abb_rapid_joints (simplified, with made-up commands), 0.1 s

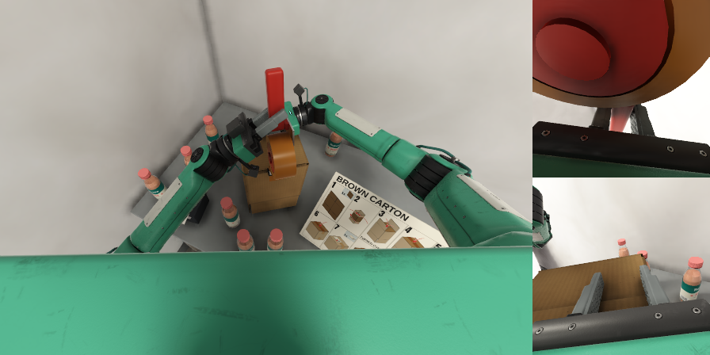R joints 51 23 -65 65 138 -63 -95, 633 12 316, -18 97 -18, 98 18 0, 50. L joints 13 19 -36 115 141 -25 90, 487 -36 519, 28 -80 53, 96 20 -19, 23. Torso joints 848. Base. Head -1 59. Camera 118 -2 863, 51 -1 -86, -2 -100 0
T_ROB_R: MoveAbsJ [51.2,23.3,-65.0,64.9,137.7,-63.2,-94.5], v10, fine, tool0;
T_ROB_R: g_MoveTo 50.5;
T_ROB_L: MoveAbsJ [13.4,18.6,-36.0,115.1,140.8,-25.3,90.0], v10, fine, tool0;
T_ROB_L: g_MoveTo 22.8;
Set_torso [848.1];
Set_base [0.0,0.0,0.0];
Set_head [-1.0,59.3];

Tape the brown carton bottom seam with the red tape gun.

T_ROB_R: MoveAbsJ [51.0,23.1,-65.8,64.2,136.5,-62.9,-95.1], v150, fine, tool0;
T_ROB_L: MoveAbsJ [14.7,18.2,-35.2,113.4,140.1,-23.0,95.7], v150, fine, tool0;
T_ROB_L: g_MoveTo 0.0;
